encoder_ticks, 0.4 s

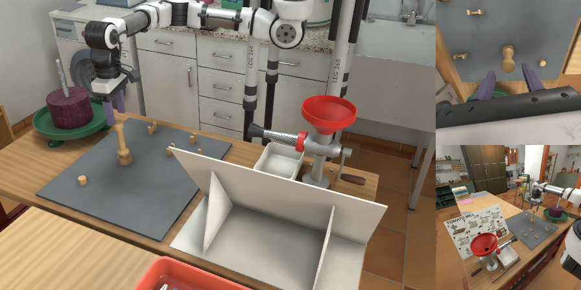R joints 81 95 -84 87 -85 96 -95, 689 -348 1015, 0 0 -100, 98 19 0, 53. Torso joints 683. Base. Camera 1400 291 1558, -74 -34 -58, -41 91 -1
2974,3129,1087,3035,1077,3135,966,53,683,0,0,2048

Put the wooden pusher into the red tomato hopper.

2976,3100,1058,3042,1049,3105,968,53,683,0,0,2048
